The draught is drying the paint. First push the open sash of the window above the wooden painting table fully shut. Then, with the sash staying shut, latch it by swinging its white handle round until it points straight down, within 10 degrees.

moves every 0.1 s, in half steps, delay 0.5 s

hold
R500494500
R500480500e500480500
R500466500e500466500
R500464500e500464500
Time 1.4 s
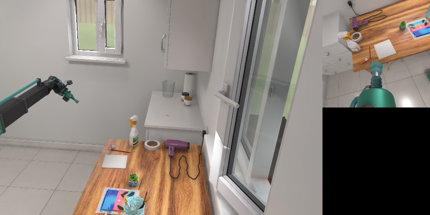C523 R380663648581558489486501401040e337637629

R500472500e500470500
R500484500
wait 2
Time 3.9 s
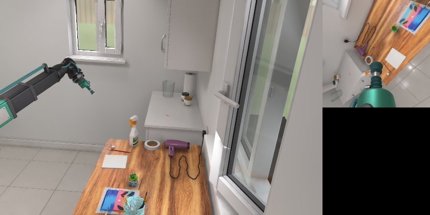C523 R420627595566575497439552440040e378597574

R562458420527528502500
R562456417528528500500
R559458417528528500500
R557458419528526500500
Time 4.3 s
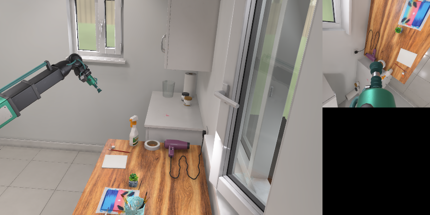C523 R433618577564577501428561466040e390588556

R562456417527526499500
R562456417525528500500
R560458419527528502500
R560456419527528499500
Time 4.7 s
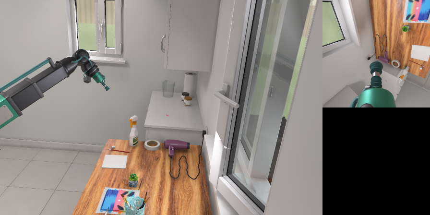C523 R447608559564577504423564496040e402580539

R559458420525526500500
R560458419525526500500
R560456419524526499500
R559456420524526499500
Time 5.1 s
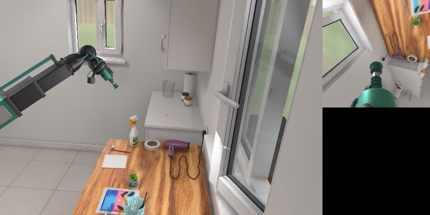C523 R461598541564577507425560525040e414572523

R559458420525526500500
R559458417527524499500
R560456416527524499500
R560456419524524499500
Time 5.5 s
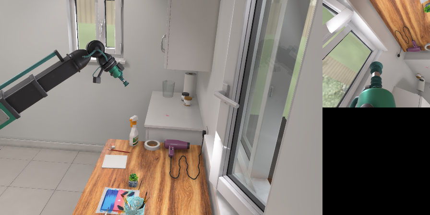C523 R474589523565575510432552552040e425564507

R560458421524524499500
R559458420524524499500
R559456417525524500500
R560456416525522500500
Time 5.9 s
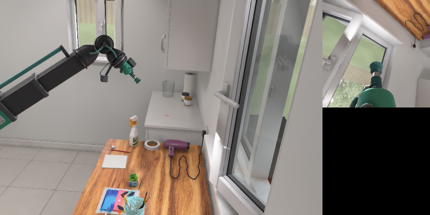C523 R488579505567573512444540573040e437556490

R560458419524522499500
R557458421524520499500
R552462430521518499500
R539472448516514499500
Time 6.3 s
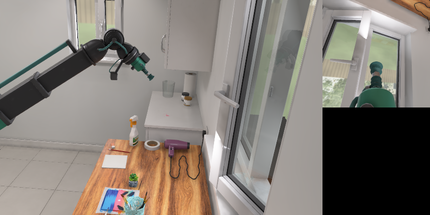C523 R501570487570571513459524588040e449548475

R524482468511508500500
R511492483506504500500
hold
R500500500
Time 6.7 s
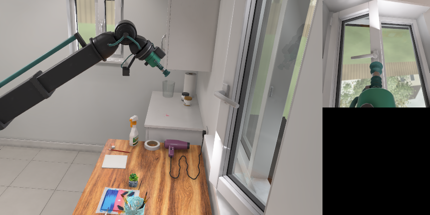C523 R515560469572568515474507596040e460541459

hold
R501500501
R515502507500500494500
R532504513502500490500
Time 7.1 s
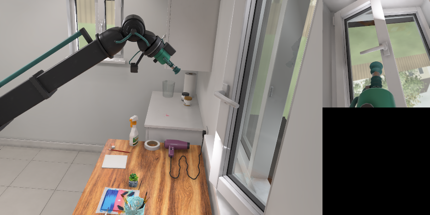C523 R520557463573567516479499598040e464539455

R556508523503500483500
R576512532504498476500
R590514538506498472500
R596514538507498470500
R596514538507498470500
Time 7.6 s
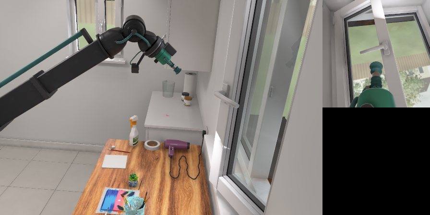C523 R522557464574565516479500598040e466540456

R589512536506498472500
R575510530503498477500
R559508523503500483500
R548502520503500489500
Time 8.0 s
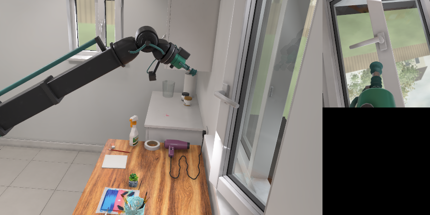C523 R539560471585550519478500598040e478550461

R544500519501500493500
R549500519500506497500
R556500520501512499500
R568498523501514499500
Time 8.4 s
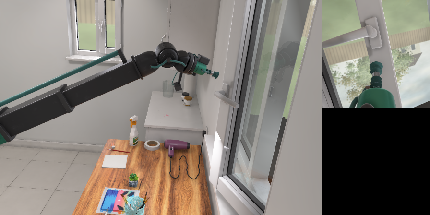C523 R557563479592532522477500597040e491558467

R573502523499514501500
R576502518499514501500
R572500513500514500500
R571498509500516500500
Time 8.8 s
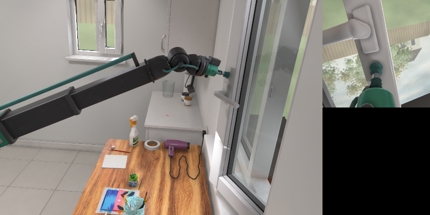C523 R568563483594528519480500598040e501559472

R569500508500514500500
R557500503500510500500
R542502500500508500500
R530500499
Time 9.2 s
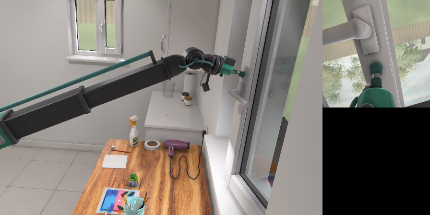C523 R585563488596528508492500600040e516559480

R524498499500504500500
R524498499
R524500499500502500500
R517500500
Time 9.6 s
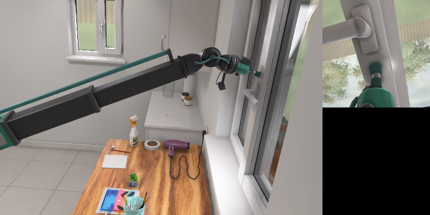C523 R597563489596528500500500600040e528558485

hold
hold
hold
R493498496499500507500
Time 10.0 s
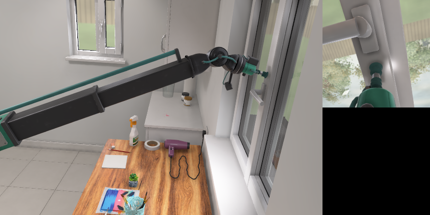C523 R602563489596527497503500600040e533558486

R476496493500500514500
R459500478501500521500
R452508463503500528500
R455516446501500533500
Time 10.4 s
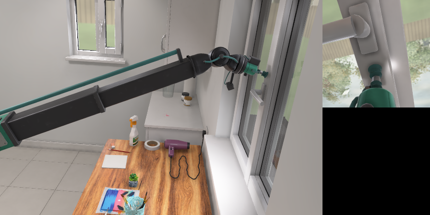C523 R602563489596527497503500600040e533558486

R460524433501500535500
R461528429501500535500
R464528429501500535500
R474526442501500530500
